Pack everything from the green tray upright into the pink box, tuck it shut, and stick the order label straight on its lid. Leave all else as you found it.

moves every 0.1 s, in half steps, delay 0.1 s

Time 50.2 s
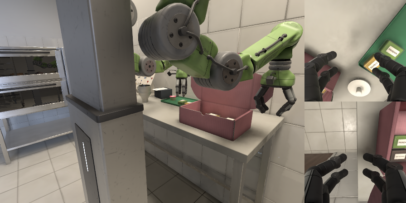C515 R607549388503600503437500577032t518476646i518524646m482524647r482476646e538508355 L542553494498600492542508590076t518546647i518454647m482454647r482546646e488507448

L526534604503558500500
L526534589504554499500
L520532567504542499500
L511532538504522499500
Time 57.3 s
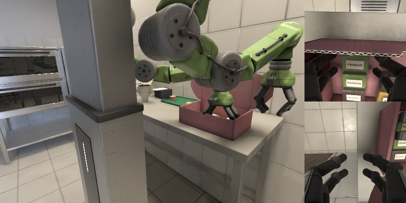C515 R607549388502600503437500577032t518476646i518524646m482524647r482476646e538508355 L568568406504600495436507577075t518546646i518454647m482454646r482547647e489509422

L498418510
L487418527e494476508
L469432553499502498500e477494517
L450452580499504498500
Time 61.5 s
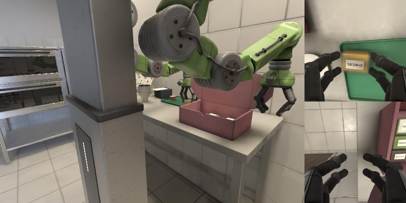C515 R607549388502600502437500577032t518476646i518524646m482524647r482476646e538508355 L554563498508599489447514584058t518537647i518463647m482463646r482537647e493508453

L416448454498496501500
L407456435498494501500
L422462412498494501500
L447462392498494501500e435498427
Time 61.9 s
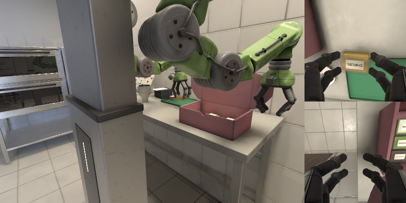C515 R606549388502600502437500577032t518476646i518524646m482524647r482476646e538508355 L538554486509599489444514581058t518537647i518463647m482463646r482537647e478507439

Re501500502 L478466379e450510438
L504472375497496503500
L522478376497496503500
L535482375497496500500
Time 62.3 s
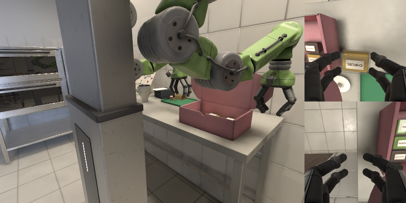C515 R607549388502600502437500577032t518476646i518524646m482524647r482476646e538508355 L537548461508599490441513579058t518537647i518463647m482463646r482537647e469507429

L542488374497496500500
L545494377497496500500
L549502379497496500500
L547512383497496500500
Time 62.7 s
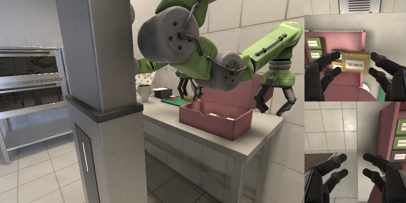C515 R607549388503600502437500577032t518476646i518524646m482524647r482476646e538508355 L546546437508599490438513578058t518537647i518463647m482463646r482537647e469505427

L539530407497496500500
L526550435
L513568466
L502576487
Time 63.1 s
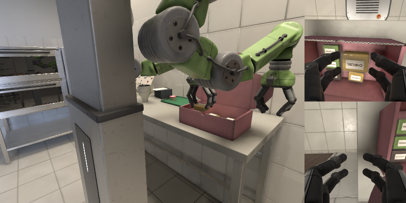C515 R607549388502600503437500577032t518476646i518524646m482524647r482476646e538508355 L553556422508599490437513576058t518537647i518463647m482463646r482537647e472509426

L499574498
L500562500
L503546503
L505532506
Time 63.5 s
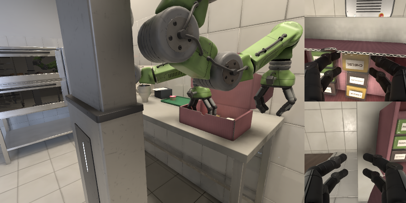C515 R607549388503600503437500577032t518476646i518524646m482524647r482476646e538508355 L553569423508599489437514576058t518537647i518463647m482463646r482537647e471514426

L504516505
hold
L497500500
hold
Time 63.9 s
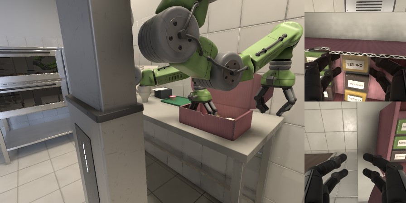C515 R607549388502600503437500577032t518476646i518524646m482524647r482476646e538508355 L554571423508599489437514576058t518537647i518463647m482463646r482537647e472515426

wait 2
L499500498t500495499i500507499m500507499r500493499
Lt500501500i500501500m500501500r500499500
Li500499500m500499500r500501500
Lt500501500i500498500m500498500r500501500
Lt500502500i500498500m500498500r500502500
Lt500503500i500497500m500497500r500503500
Lt500503500r500503500
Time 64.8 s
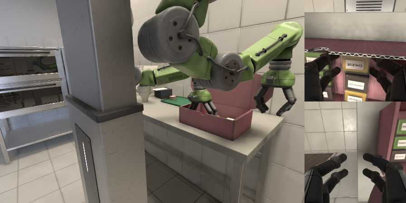C515 R607549388502600503437500577032t518476646i518524646m482524647r482476646e538508355 L554571423508599489437514576065t518540647i518459647m482459646r482540647e472515426

hold
L497484500
L498460501
L498432504
L496416511e510478502
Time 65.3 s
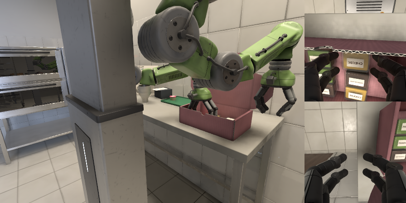C515 R607549388502600503437500577032t518476646i518524646m482524647r482476646e538508355 L554566423509599489437514576067t518542647i518458647m482458646r482541647e472512426

L485416531501490502500e503488503
L468430561503476500500e490494503
L452450588504464502500e476494502
L442468605504458502500e474498501
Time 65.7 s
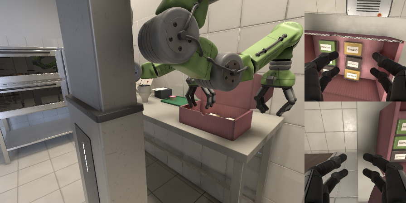C515 R607549388502600503437499577032t518476646i518524646m482524647r482476646e538508355 L550550432510599491429514569067t518542647i518458647m482458646r482541647e470510427

L442484613504456505500
L447496616504454505500
L454502621504452505500
L458506623504452505500
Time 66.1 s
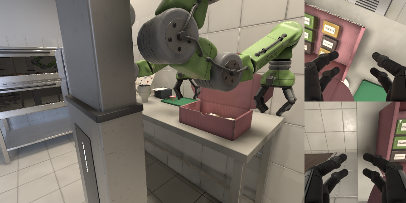C515 R606549388503600503437500577032t518476646i518524646m482524647r482476646e538509355 L539547455511599496411511544067t518542647i518458647m482458646r482541647e467510427

L463510623507454505500
L469512624507454505500
L476514626504452505500
L483514628504452505500
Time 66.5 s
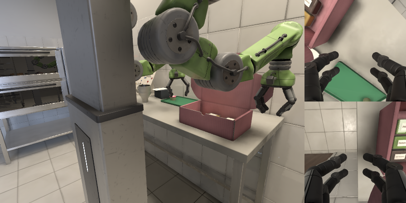C515 R607549388503600503437500577032t518476646i518524646m482524647r482476646e538509355 L532549481508600501401508514067t518542647i518458647m482458646r482541647e473509434

L491516628504454505500
L497516629505454506500
L503516629504452505500
L507518628504452505500
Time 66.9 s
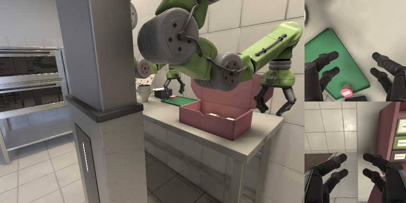C515 R607549388503600503437500577032t518476646i518524646m482524647r482476646e538509355 L531553507503600504402504481067t518542647i518458647m482458646r482541647e483507449

L509518627504454505500
L511520627504456505500
L513520620505458503500
L513522610504460502500
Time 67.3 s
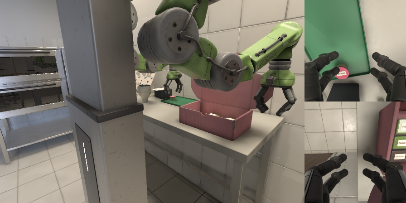C515 R607549388503600503437500577032t518476646i518524646m482524647r482476646e538509355 L533557533498600504413500451067t518542647i518458647m482458646r482541647e493501469

L511524583504468502500
L505526549
L501524517
L500512503
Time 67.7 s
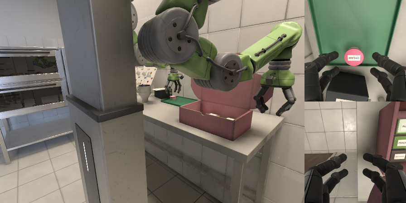C515 R607549388503600502437500577032t518476646i518524646m482524647r482476646e538509354 L535562548495600504423499436067t518542647i518458647m482458646r482541647e497497479

hold
hold
hold
L499516498t500495500i500505500m500505500r500495500
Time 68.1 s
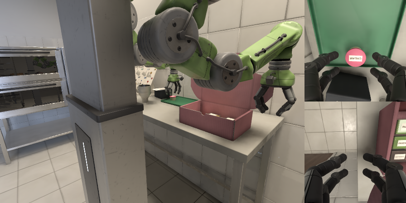C515 R606549388503600503437500577032t518476646i518524646m482524647r482476646e538508355 L535563548496600505423500437067t518542647i518458647m482458646r482541647e497498479

L499532496
L499536496t500495500i500505500m500505500r500495500
L499528498t500495500i500505500m500505500r500495500
L499518498t500495500i500505500m500505500r500495500
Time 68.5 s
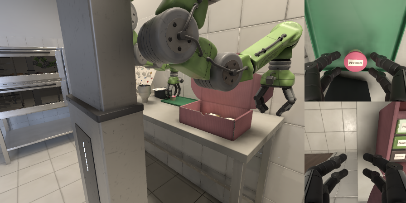C515 R607549388503600502437500577032t518476646i518524646m482524647r482476646e538508355 L535569548496600505423500437057t518536647i518463647m482463646r482537647e497500479

L499508498t500495500i500505500m500505500r500495500
L499500498t500495500i500505500m500505500r500495500
Lt500495500i500505500m500505500r500495500
Lt500495500i500505500m500505500r500495500
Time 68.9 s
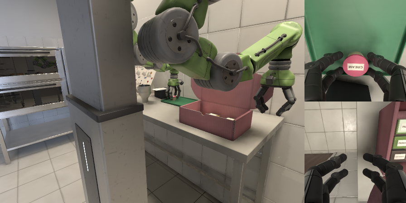C515 R606549388503600502437500577032t518476646i518524646m482524647r482476646e538508355 L535571548496600505423500437045t518530647i518469647m482469647r482531647e497500479

Lt500495500i500505500m500505500r500495500
Lt500495500i500505500m500505500r500495500
Lt500495500i500505500m500505500r500495500
Lt500495500i500505500m500505500r500495500
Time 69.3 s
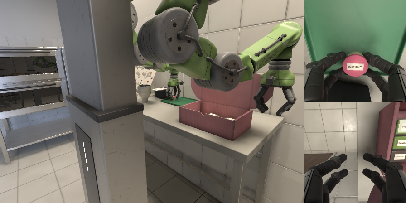C515 R606549388503600502437500577032t518476646i518524646m482524647r482476646e538508355 L535571548496600505423500437033t518524647i518475647m482475647r482525647e497500479

Lt500500499i500505500m500499500r500495500
L500494497t500497499i500504499m500504499r500496499
L499476496t500493498i500509497m500510497r500492497
L498456491t500490497i500513495m500515495r500487495
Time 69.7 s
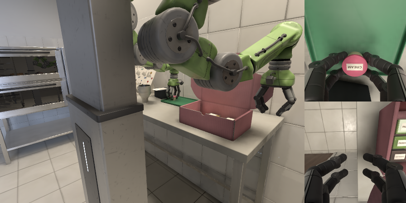C515 R606549388503600502437500577032t518476646i518524646m482524647r482476646e538509355 L535571548496600505423500437029t518522646i518477647m482475647r482522647e497500479

Re501498502 L494444471i500513496e490510477
L490444443m500513496e484522456
L486454410i500512496
L483462388
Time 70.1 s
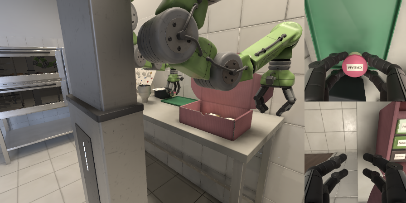C515 R607549388502600502437500577032t518476646i518524646m482524647r482476646e538508354 L534560540496600506423501437026t519520646i518478646m482477646r482521646e493503469

L483472375
L486472375
L488476376
L491478376
